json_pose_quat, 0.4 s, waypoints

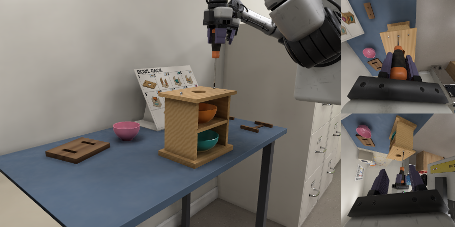R 461 -195 406, -11 67 -74, -90 -38 -21, 50. L 383 26 392, 0 0 -100, -91 41 0, 29. Base. Camera -71 915 368, 57 -79 -24, -81 -59 1
{"right": {"position": [0.461, -0.195, 0.406], "rotation": [0.275, -0.796, 0.485, 0.235], "gripper": 0.050}, "left": {"position": [0.383, 0.026, 0.392], "rotation": [0.001, -0.542, 0.841, -0.002], "gripper": 0.029}, "base": [0.000, 0.000, 0.000]}

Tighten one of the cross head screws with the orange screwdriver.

{"right": {"rotation": [0.276, -0.796, 0.484, 0.235]}, "left": {"position": [0.382, 0.025, 0.382], "rotation": [0.001, -0.334, 0.943, 0.000], "gripper": 0.000}}
